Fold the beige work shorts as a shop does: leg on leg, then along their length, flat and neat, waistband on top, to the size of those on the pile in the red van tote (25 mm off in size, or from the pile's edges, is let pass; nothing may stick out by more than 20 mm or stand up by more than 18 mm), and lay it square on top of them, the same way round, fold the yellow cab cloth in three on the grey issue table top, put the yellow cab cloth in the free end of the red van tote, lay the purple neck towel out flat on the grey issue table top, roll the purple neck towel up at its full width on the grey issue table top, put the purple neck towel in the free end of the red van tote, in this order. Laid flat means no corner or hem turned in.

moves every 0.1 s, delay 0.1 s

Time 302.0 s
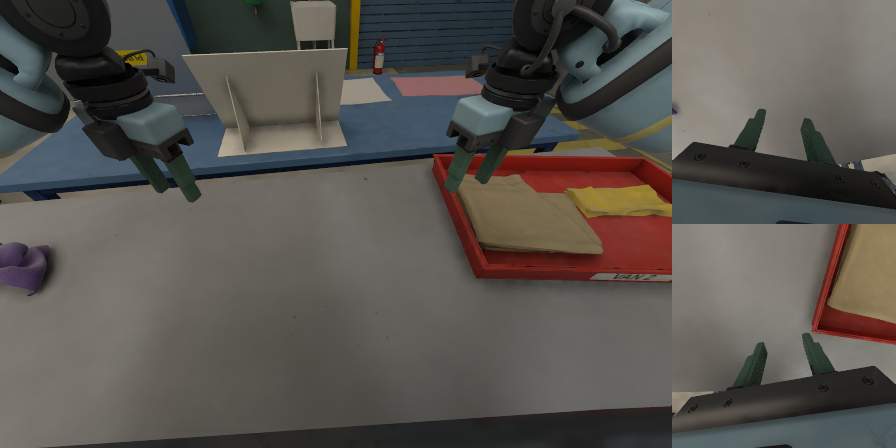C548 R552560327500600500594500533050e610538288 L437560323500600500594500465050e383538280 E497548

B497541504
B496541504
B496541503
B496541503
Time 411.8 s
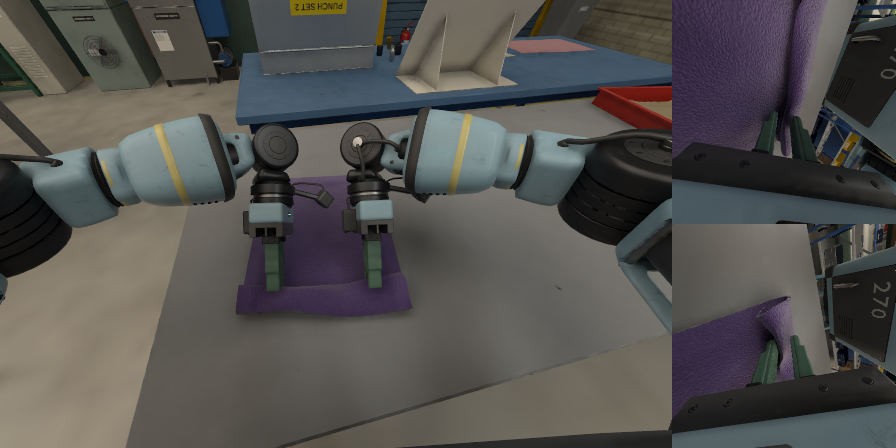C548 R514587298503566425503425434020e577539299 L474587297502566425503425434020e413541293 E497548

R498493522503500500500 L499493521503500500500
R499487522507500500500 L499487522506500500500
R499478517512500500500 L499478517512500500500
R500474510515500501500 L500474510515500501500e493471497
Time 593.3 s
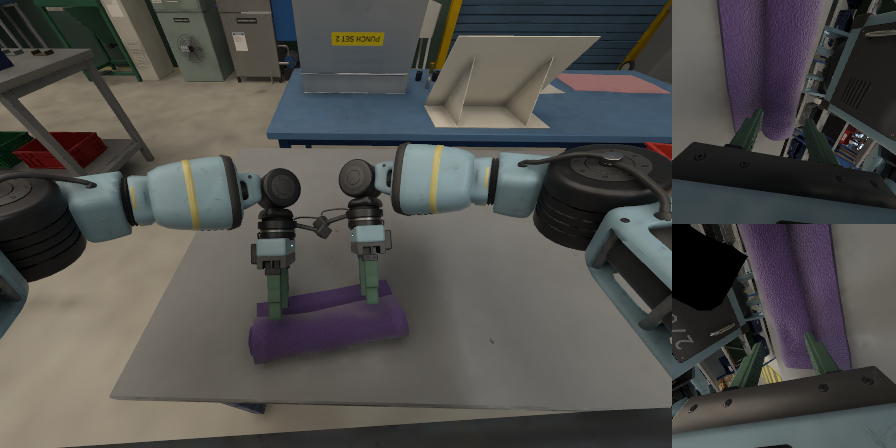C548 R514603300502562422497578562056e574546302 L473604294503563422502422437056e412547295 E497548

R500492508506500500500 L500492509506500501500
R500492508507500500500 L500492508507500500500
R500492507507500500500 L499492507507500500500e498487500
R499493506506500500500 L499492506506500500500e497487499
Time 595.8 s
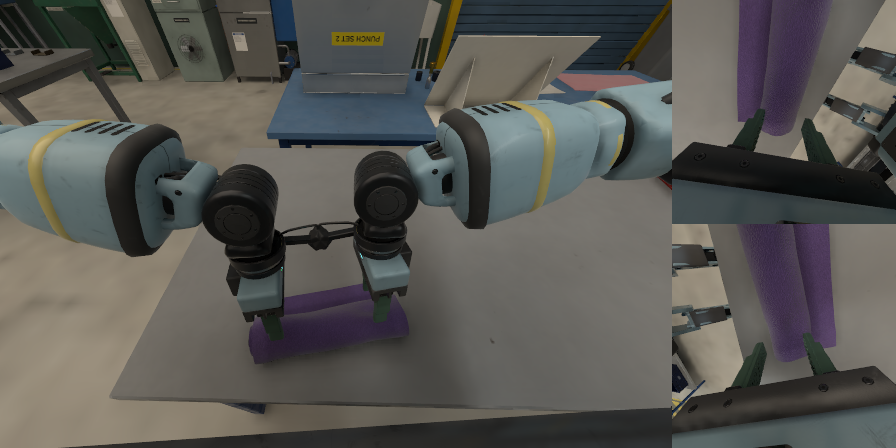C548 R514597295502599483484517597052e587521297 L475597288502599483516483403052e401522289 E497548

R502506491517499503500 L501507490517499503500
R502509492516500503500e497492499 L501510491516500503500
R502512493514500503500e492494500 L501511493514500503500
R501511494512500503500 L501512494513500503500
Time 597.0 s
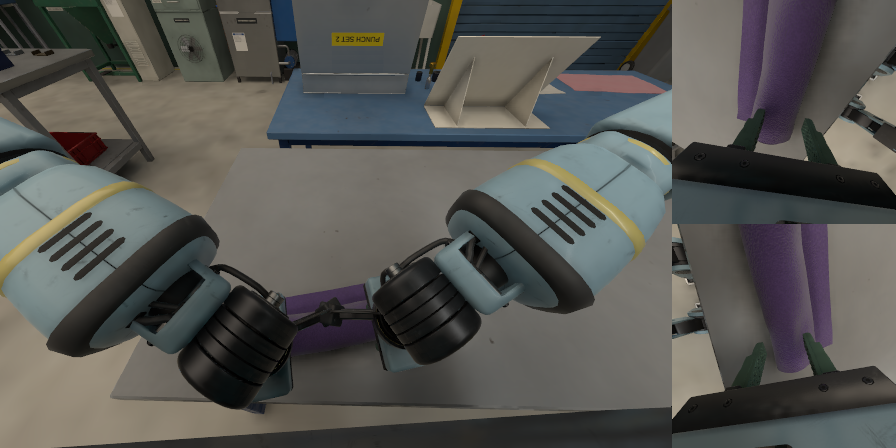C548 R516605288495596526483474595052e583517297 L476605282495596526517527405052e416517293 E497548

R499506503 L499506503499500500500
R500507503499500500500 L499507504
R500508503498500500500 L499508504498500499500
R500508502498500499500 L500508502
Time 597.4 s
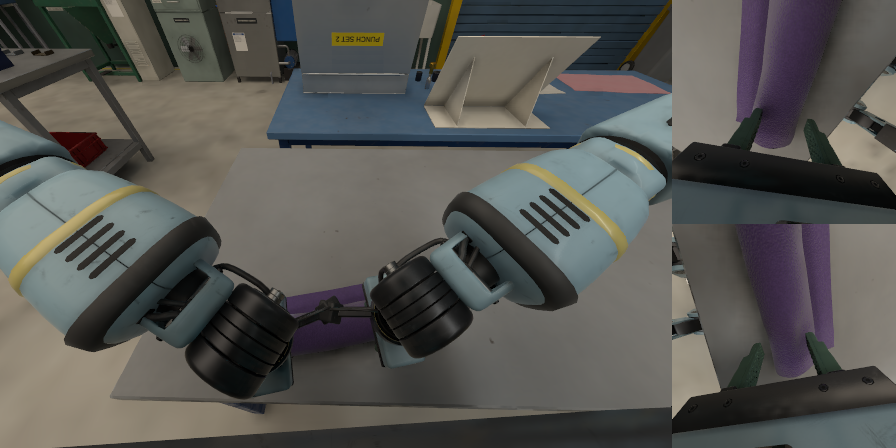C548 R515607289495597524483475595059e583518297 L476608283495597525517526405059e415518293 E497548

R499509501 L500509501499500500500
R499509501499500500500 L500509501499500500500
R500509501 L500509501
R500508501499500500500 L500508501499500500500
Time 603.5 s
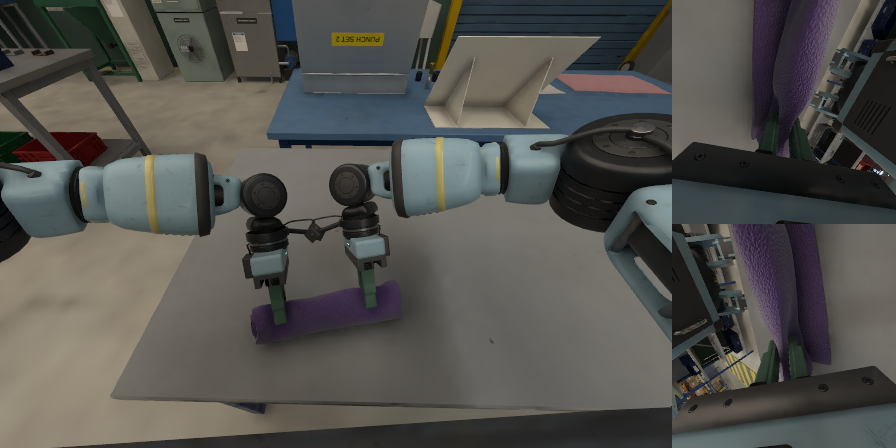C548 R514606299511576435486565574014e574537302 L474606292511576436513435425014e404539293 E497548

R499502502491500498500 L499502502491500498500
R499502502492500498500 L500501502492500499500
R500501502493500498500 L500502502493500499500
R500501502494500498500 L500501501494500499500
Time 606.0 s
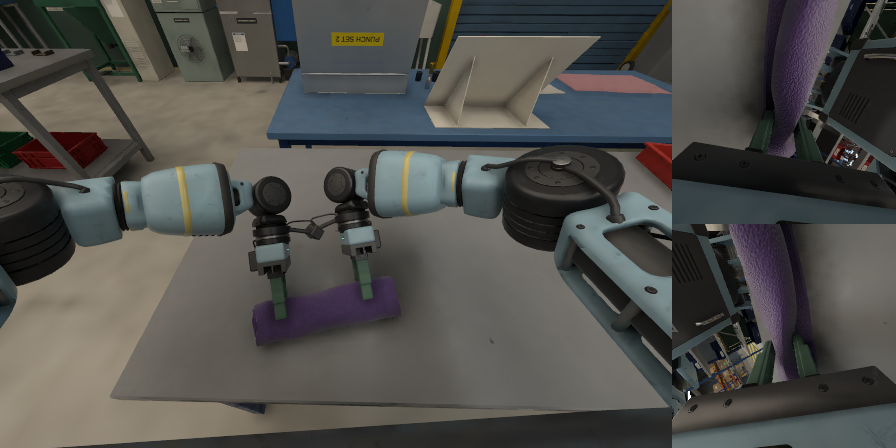C548 R513608303513562423489579561027e563546303 L474609295513562423511422439029e409547294 E497548

hold
hold
hold
R501495496500500500521 L501495496500500500522
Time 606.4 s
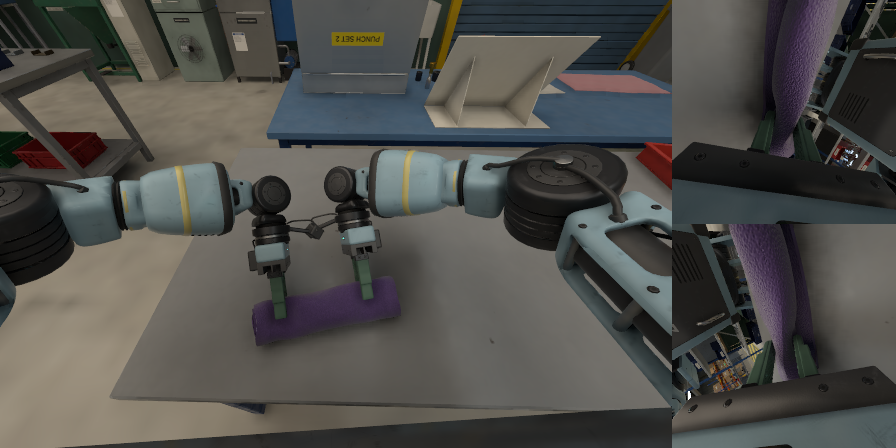C548 R513608303513562422489579561027e564546303 L474608295513562423511422439026e409547294 E497548

R502491493 L502491493
R501493494 L501492494
hold
hold
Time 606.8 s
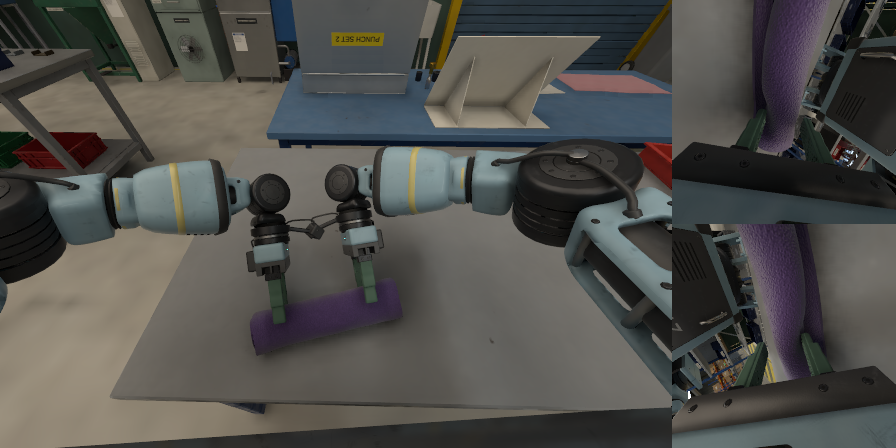C548 R513606301513562423489579561048e566545303 L474606293513563423511422438048e408546294 E497548

R500500501
hold
hold
hold
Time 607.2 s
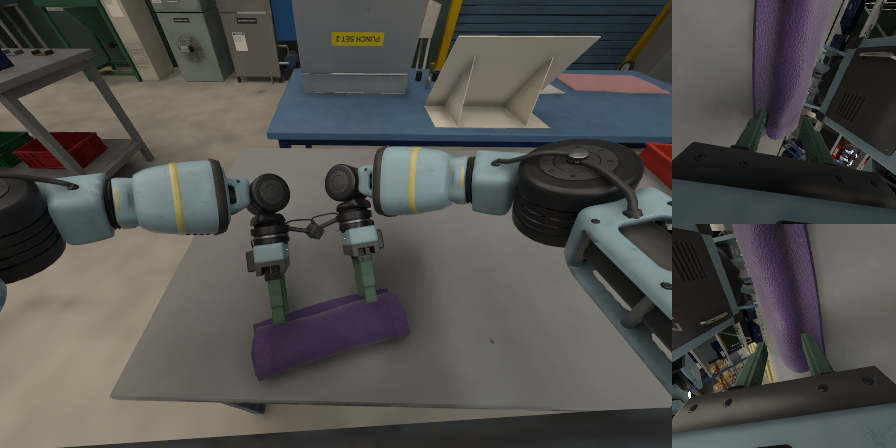C548 R513606301513562422489579561048e566545303 L474606293513563423511422438048e408546294 E497548

R499497504500500500516 L499498504500500500516
R498495508 L499495508
R498493510 L499493511
R498492511 L498492511
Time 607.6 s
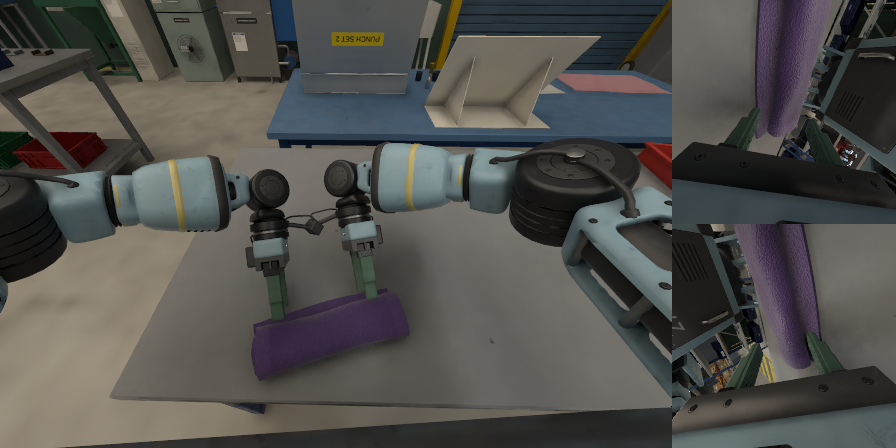C548 R513604303513562422489579561064e565544303 L474604295513563423511422438064e408546294 E497548

R498491511502500500500 L498491510502500500500
R498492509505500501500 L498491509504500500500
R498491508506500501500 L498491509506500501500e499487500
R499491508506500501500 L499491508506500502500e500485500
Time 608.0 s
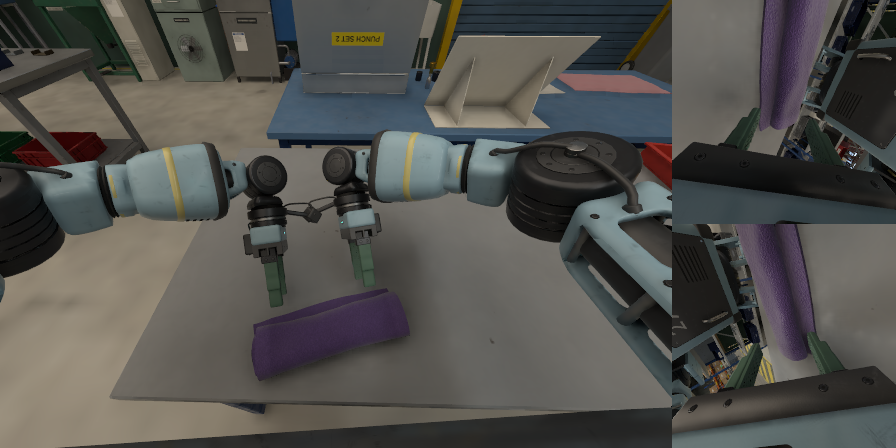C548 R512601307513565425489576564064e563543303 L473601299513565426511424436064e409544294 E497548

R499492508506500501500 L499492507506500501500
R499493506506500501500 L499493506506500501500
R499493505506499501500 L499493505506500501500
R499494503506500501500 L499493504506500501500
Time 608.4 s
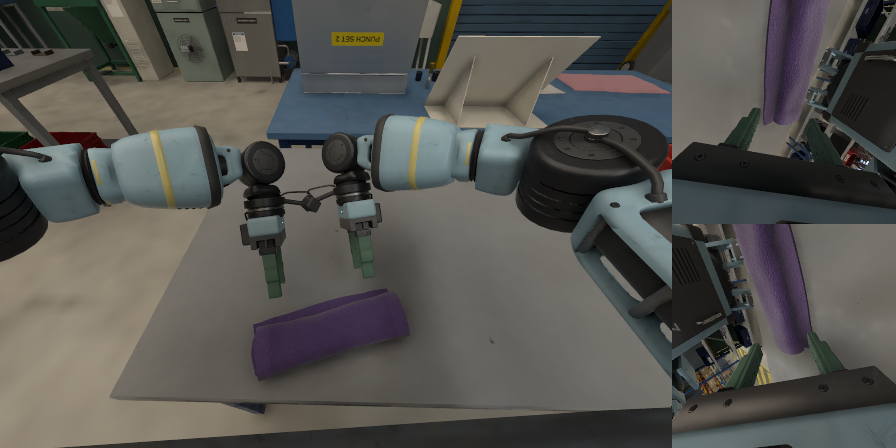C548 R512597310512572431488570571064e564538303 L473597302512572432513431429064e408538294 E497548

R500495502505500501500e505489499 L499495503505500501500
R500496502503500501500e503491499 L500496501503500501500
R500498501 L500498500
R500499500
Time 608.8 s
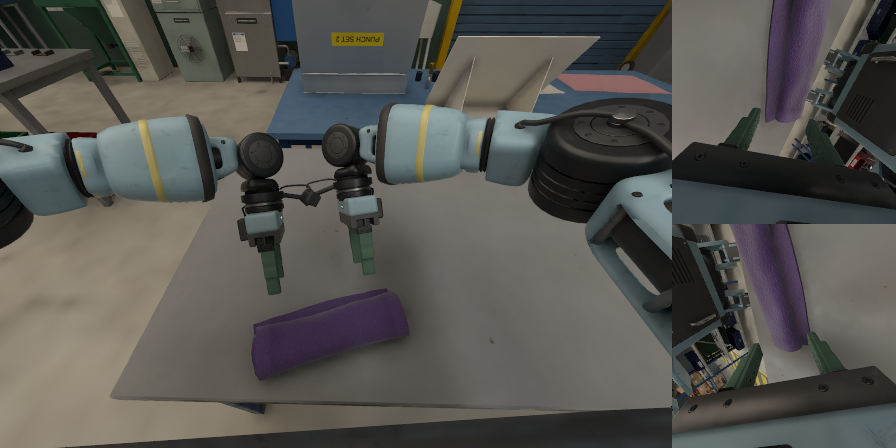C548 R511595312511576436487565575064e566534303 L472595303511576436513435425064e407535293 E497548

hold
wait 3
R499502500503499501496 L501502500503499500496
R499504499505499501500 L501504499505499501500
R498505499506499501496 L502505498506499501496
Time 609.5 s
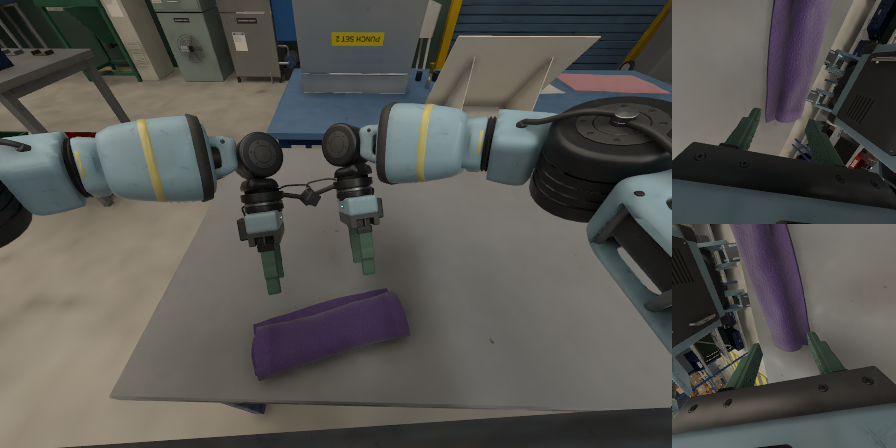C548 R511595311511577437486564576061e566534303 L473596303512577438514436424060e406535293 E497548

R498507498507498502500 L503506498507498501500
R498509498509498502496 L502508498509498502496
R498509498510498502500 L502509498510498503500
R498510497510498503496 L503510497510498502496e498490498
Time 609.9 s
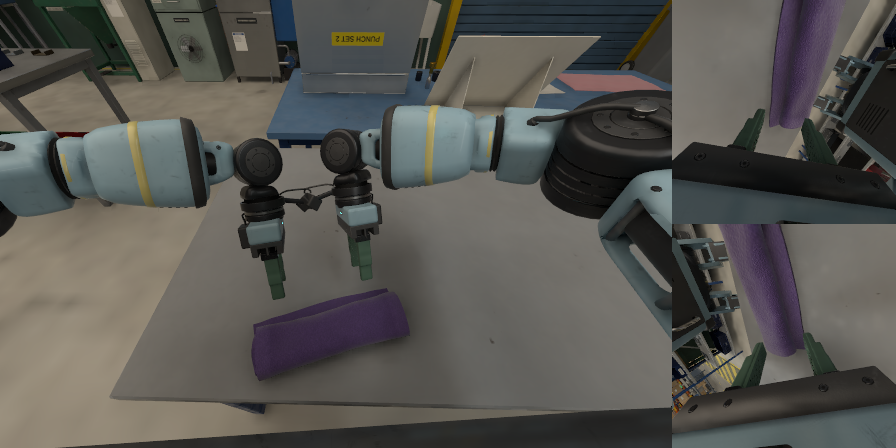C548 R511598311511584446483555582053e569532303 L473598302511584447517445418052e405533292 E497548

R498511496510497503500 L504511496510497502500e498491498
R499512496511497503496 L504511496511497502496
R498512496511498503500e507491498 L503512496511498503500
R498512496510499502496e506493498 L503511495510499503496
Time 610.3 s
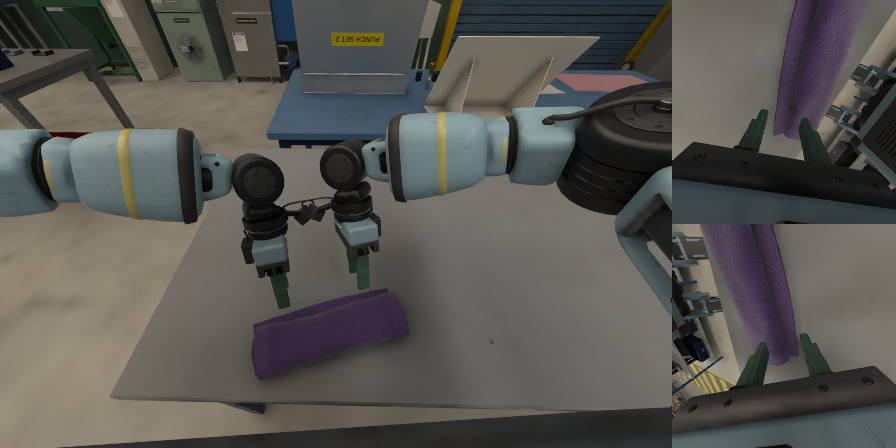C548 R510603309509591460478541589045e572530302 L475603301510591461522459411044e403530292 E497548

R499511495509499502500e504496499 L503512494509499502500
R499511494508499502496 L504511494508500502496
R500512494507500502500 L503512493507500502500
R500511495506500502496 L503511495506500501496
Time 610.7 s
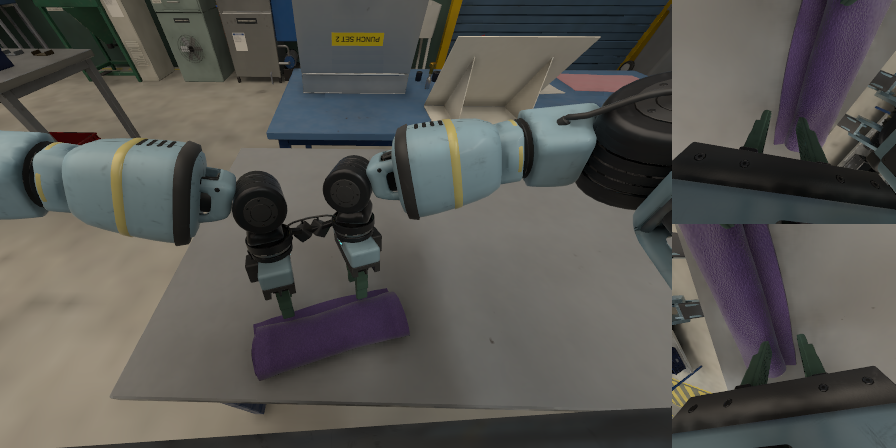C548 R509608307507596473475528593037e574528301 L476608298507596474525473407036e404528292 E497548

R501512494505500502500 L501512495505500501500
R501512494503500501496 L501512495503500501496
R501511495 L501511495
R500507497500500500496 L500508497500500500496
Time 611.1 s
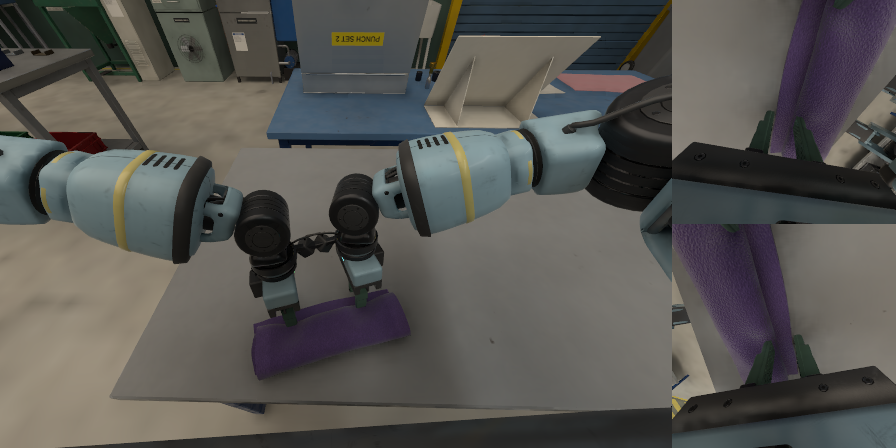C548 R509613305505598481475520595029e576529301 L477613296505598481525480405028e406528292 E497548

hold
R500502501500500500496 L499503500500500500496
hold
R500502501500500500496 L499504501500500500496
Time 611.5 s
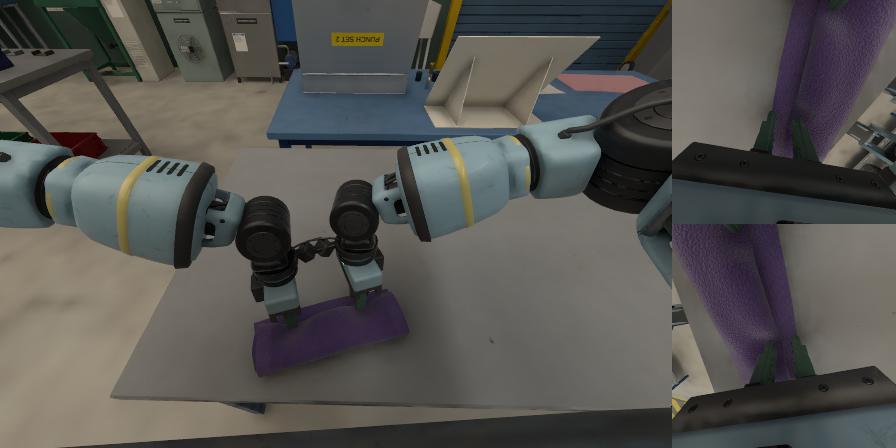C548 R509614304505598480475520595022e576529302 L477614295505598481525480405022e406529293 E497548

hold
R500502502500500500496 L499503501500500501496
hold
R500502501501500500496 L499504502501500501496
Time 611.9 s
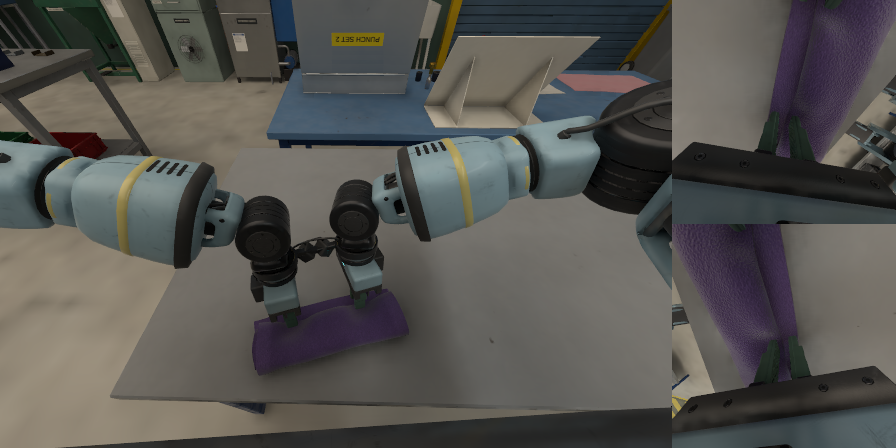C548 R509614304505598480475521595015e576530302 L477614295506598480525479405015e406529293 E497548

L499504502501500500500
R500501501500500500497 L499504501501500500497
hold
R500502502500500500497 L499504501500500501497
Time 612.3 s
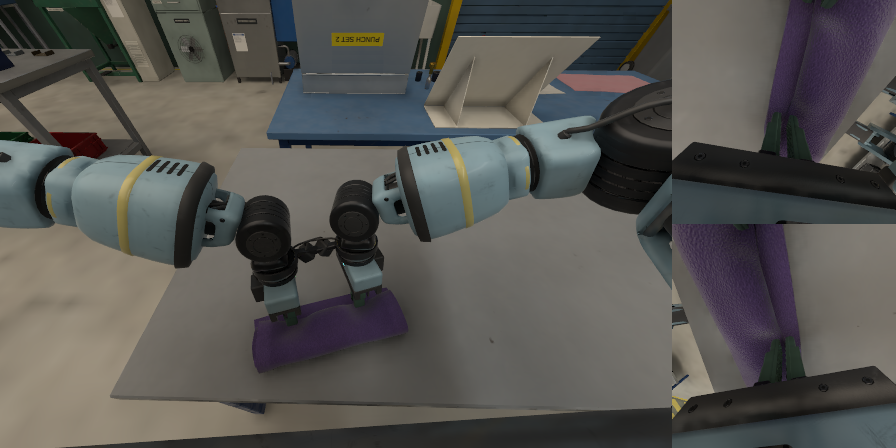C548 R509614304505598480475521595007e576530302 L478614295506598481525480405010e406529293 E497548

hold
L499504501501500500497
Le501498500
hold
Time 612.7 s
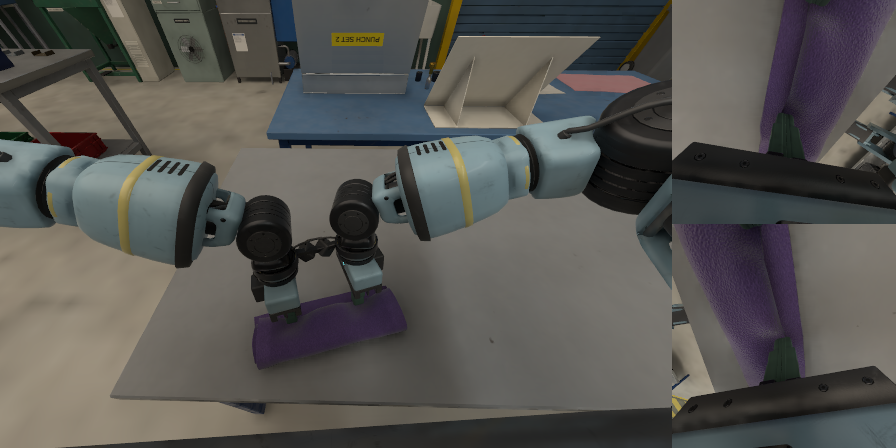C548 R509614304505598480475521595000e576530302 L478614295505598480525480405000e406529293 E497548

hold
hold
R500498501 L498501502
R500495502 L498498502
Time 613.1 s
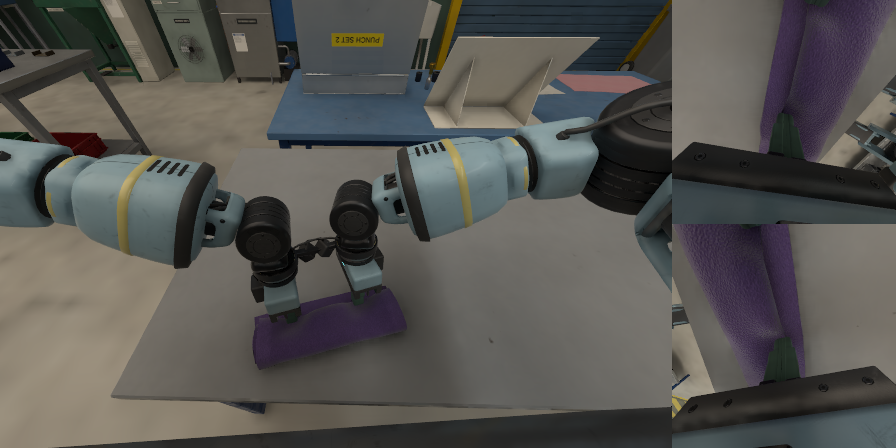C548 R509614304505598480475521595000e576530302 L478614295506598481525480405000e406529293 E497548

R499494503 L499496503
R499494504 L499495504
R499496506 L498497507
R499500508 L498500510
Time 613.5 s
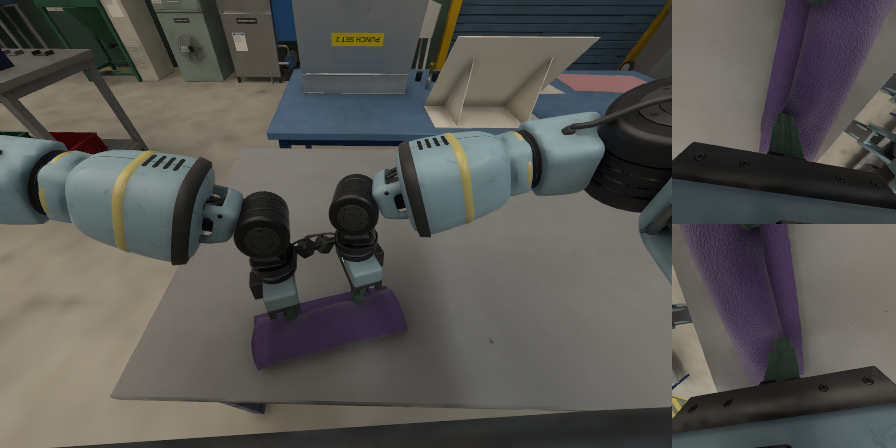C548 R509612305505598480475521595000e576529301 L477612296505598481525480405000e406528292 E497548

R499504506 L499504508
R499506503e496501501 L499506504
R499507500 L500508501e504504502
R500508499 L500507500e503500501
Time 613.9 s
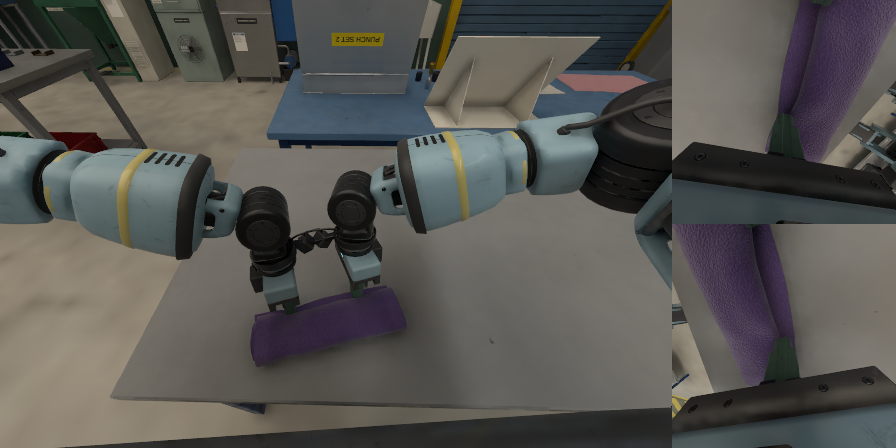C548 R509612307505598480475521595000e575529301 L477613298505598481525480405000e405529292 E497548

L501504500
hold
R500502500
hold
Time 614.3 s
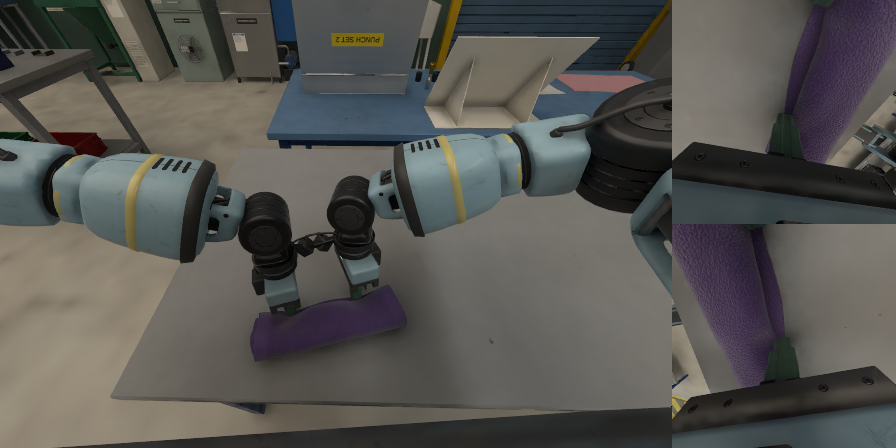C548 R509615307505598480475521595000e574529302 L477615299505598481525480405000e406529293 E497548

hold
hold
R499499506 L498499506
R498498511 L497498511
R498497511501500500500 L498497512
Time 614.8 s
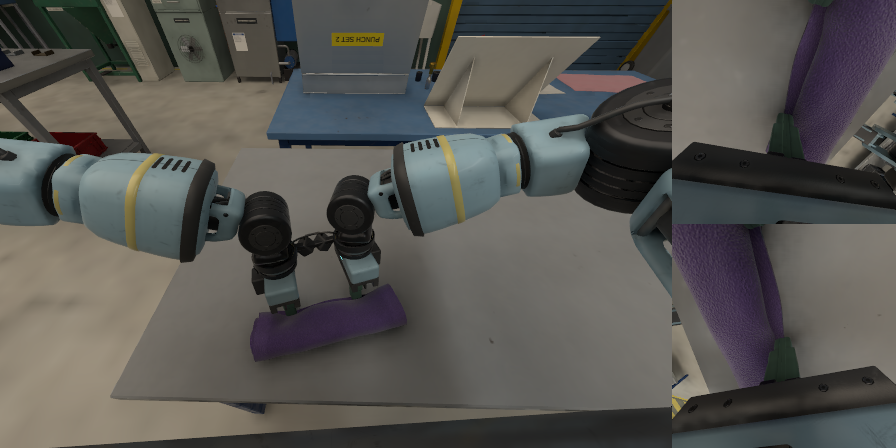C548 R508615308505598480475520595000e574530302 L476615299505598481525480405000e406529293 E497548

R499495509502500501500 L499495509501500501500
R499493507502500501500 L499493506502500501500
R500491506502500501500 L498491506503500501500
R500490505503500500500 L498490505503500501500
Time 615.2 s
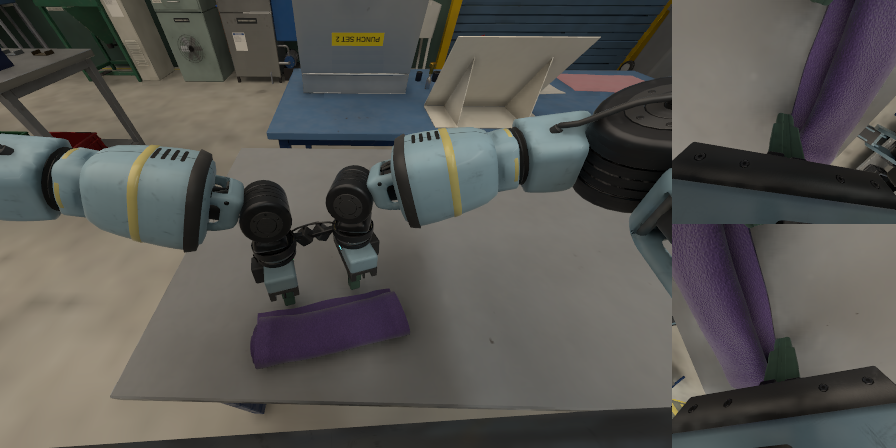C548 R508612312504598482475518595000e574529302 L476613303504598482525482405000e406529292 E497548

R501490503 L498489503
R500493501501500500500 L499493501501500500500
hold
hold
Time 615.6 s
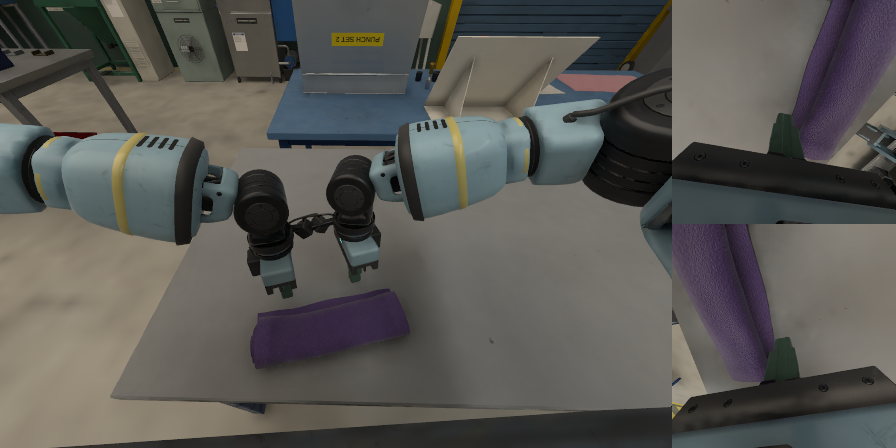C548 R508609314504599485475516595000e575527301 L475609305504599485525485404000e405526292 E497548

hold
R501495500502500501540 L499495499501500500540
R502490499503500501540 L499490499503500501540
R503485498504500501540 L499485497504500501540
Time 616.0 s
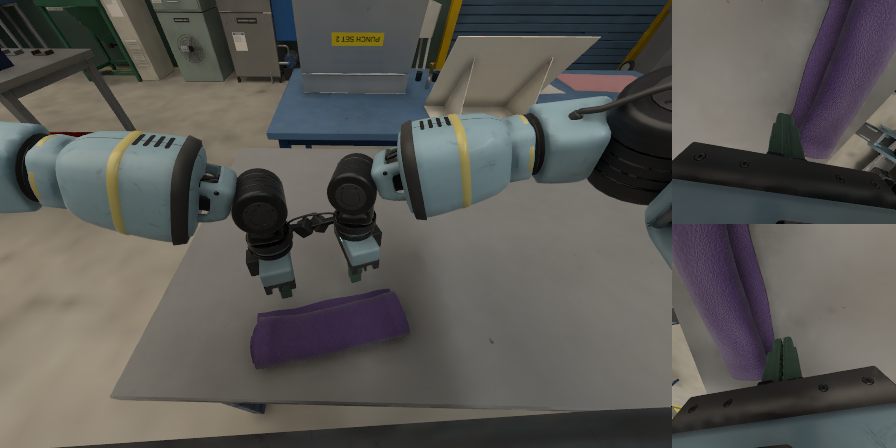C548 R508607313503599487475514596009e575526301 L475608305504599487525486404006e405525291 E497548

R504483497505500501540 L498483495505500501540e499484495
R504482495505500502540 L497481494505500502540e499480494
R504482493505500502540 L498481492505500502540
R505482491504500501540 L500482490505500501540
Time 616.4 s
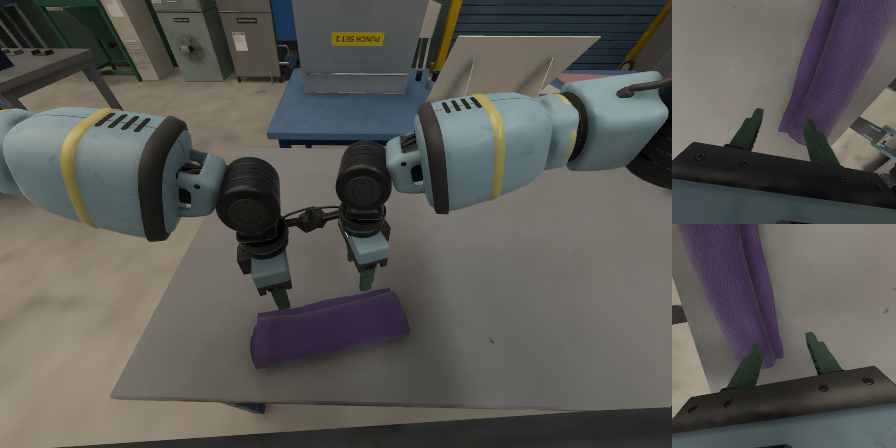C548 R510600312501600494474506596067e580521299 L474600303501600494525494403063e404519289 E497548

R505484489503500501500e508484493 L500484487503500501529
R504487489503501501500e508485493 L500486488502500501500
R504490490 L500490489502500501500
R503495494501500500500 L500495493
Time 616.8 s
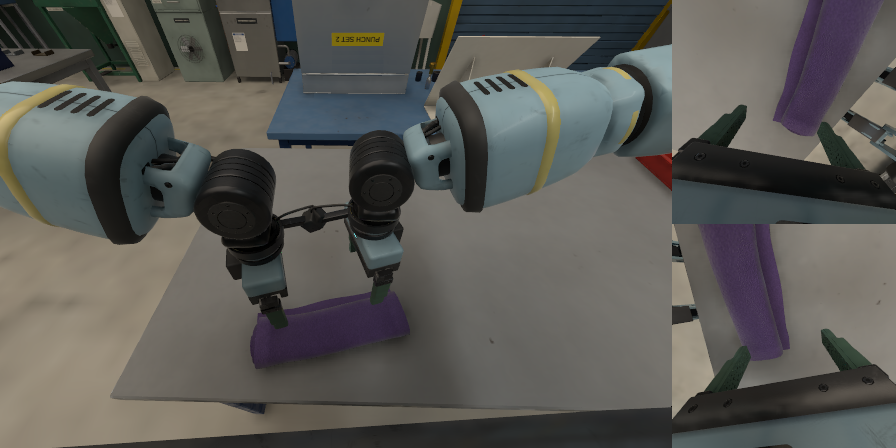C548 R512593307500600499475501597100e584514296 L474593298500600499526499403100e403513287 E497548

R501498498
hold
hold
R499503501499500500460 L501503502499501500460
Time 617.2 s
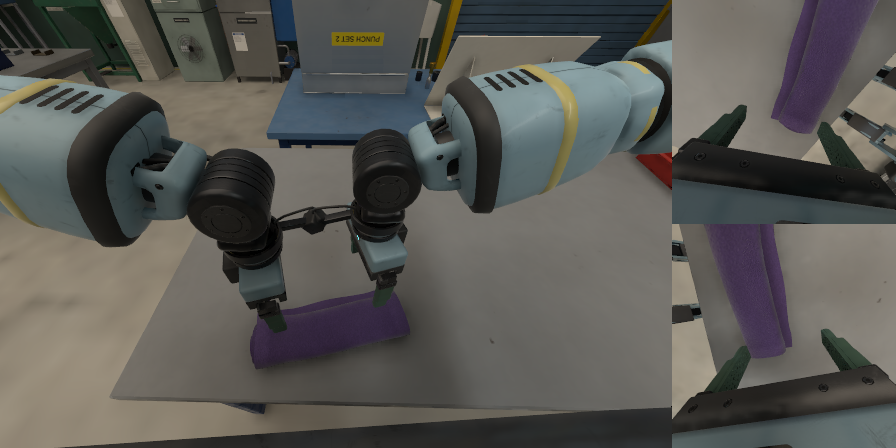C548 R512592306500600500475500597100e585513295 L474592296500600500526500403100e403511286 E497548

R498506502498501499460 L501506503499502499460
R497508502498502499460 L501508504498502499460
R497509502498502499460 L501509505497502499460
R497511502497502500460 L502511505497502500460
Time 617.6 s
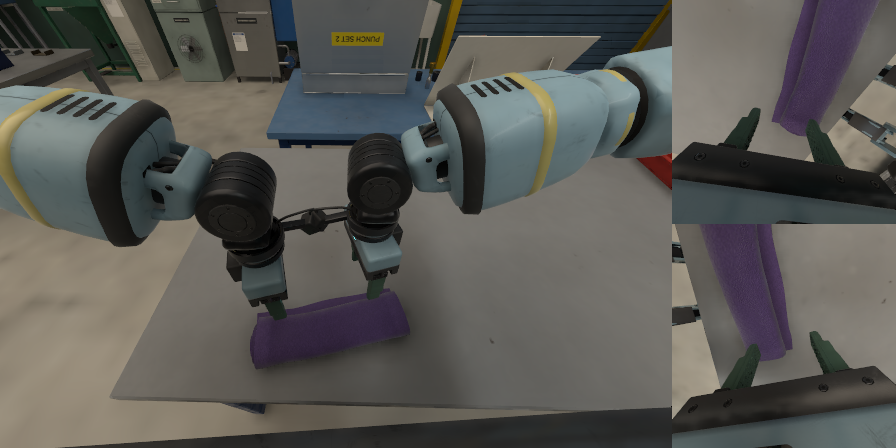C548 R511595307501600497477503597063e583514296 L474595298501600498523497403057e403513287 E497548

R498512502496503499460 L502512505497503499460
R498513502496503499460 L502514504496503499464
R497514501497503499500 L502514503496503499500e505510505
R497516500498502500500 L502516501e506509505
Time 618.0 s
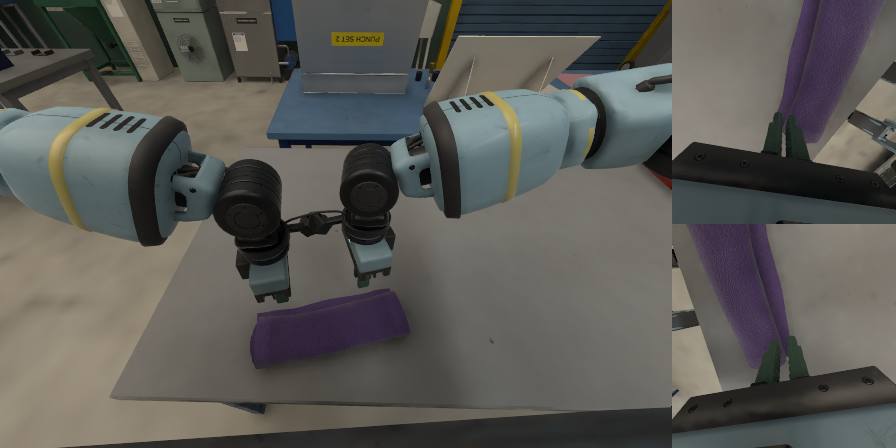C548 R510600308501600492481509598005e581518298 L475601300501600492519492402000e404518289 E497548

R498517498499501500500 L502517500499501500500e503508504
R498518499499501500500 L502519500e503509504
R498520499e495509503 L502520500
R499518499 L502518500
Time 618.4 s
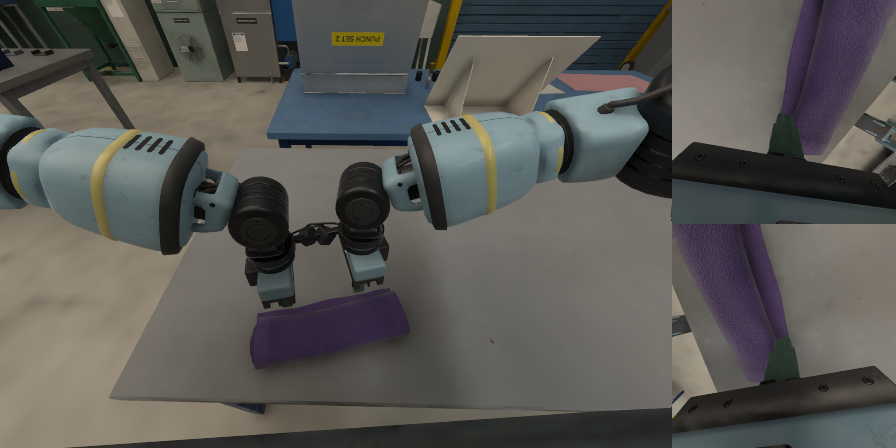C548 R509607307502599489483511598000e579523300 L476608300502599490518490402000e406522291 E497548

R499514498 L501515500
R500512497 L501512499
R500508498 L501508497
R501504497 L501504496
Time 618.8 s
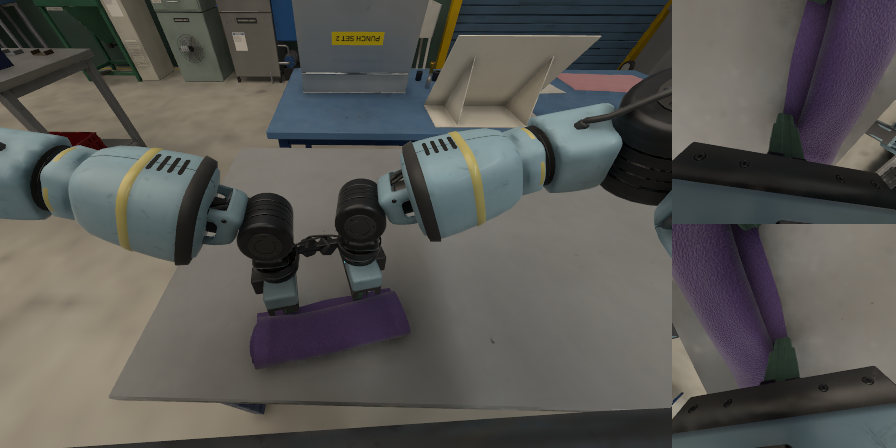C548 R509613306502599489483511598000e577526301 L477614299501599490518490402000e408526292 E497548

R501502496 L500502496
R501501496 L500501496
R500501497 L501501497
R500500497 L501500497
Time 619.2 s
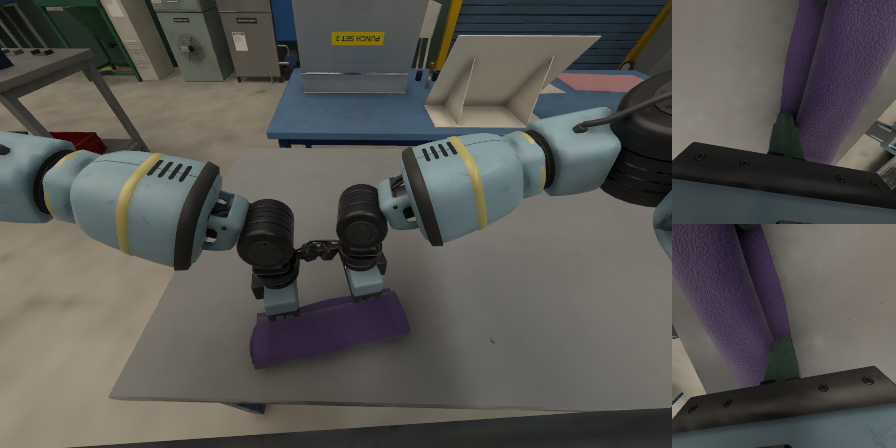C548 R509614305502599489483511598000e577526301 L477615298501600490518490402000e408526293 E497548

R501500497 L501500497
hold
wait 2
R500501500 L500501500
R500502500 L500503500
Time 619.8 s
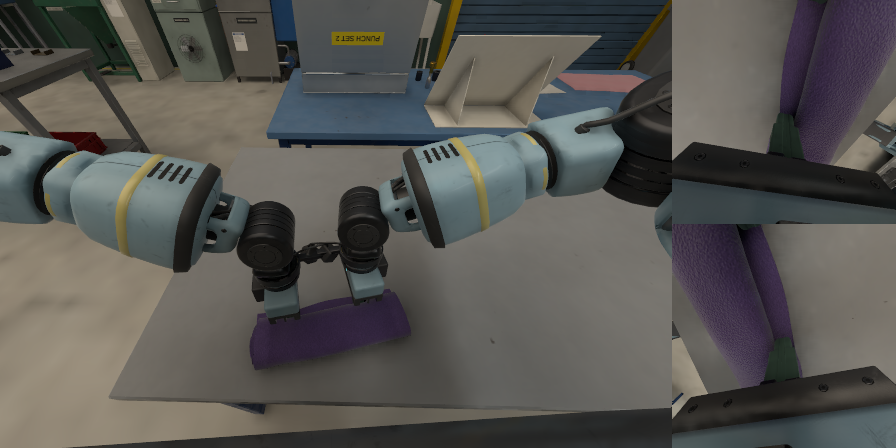C548 R509614304501599490483511598000e577526301 L477615297501600490518490402000e408526293 E497548

R500503500 L500504500
R499504500 L500503500
hold
hold
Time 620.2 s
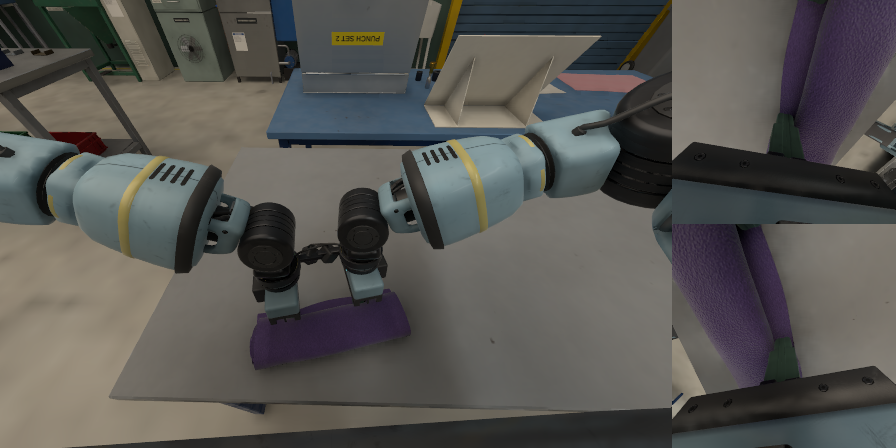C548 R509615304501599490483510598000e577527301 L477615297501600490518490402000e408527293 E497548

hold
R500501502499500500514 L499502503499500499514
R499501505 L499502505498500499500
R499501507498500500500 L498502507
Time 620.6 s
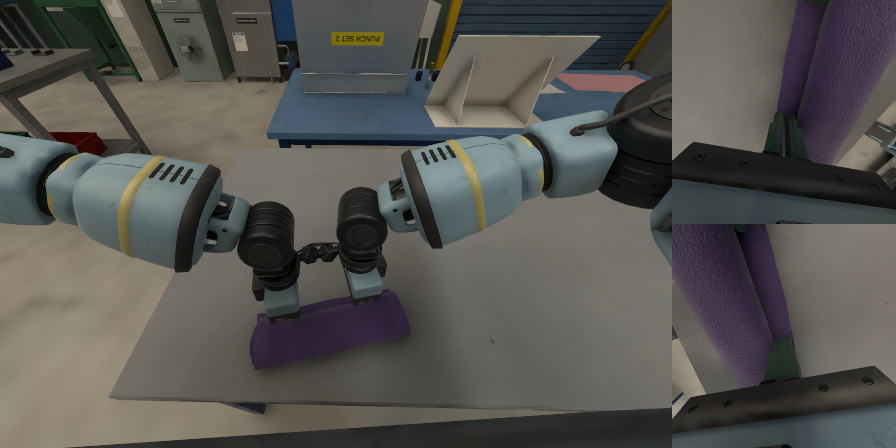C548 R509615305501599489483511598006e577527301 L477615298502599490518489402012e408527293 E497548

R499501507498500499500 L498502507498500500500
hold
hold
hold
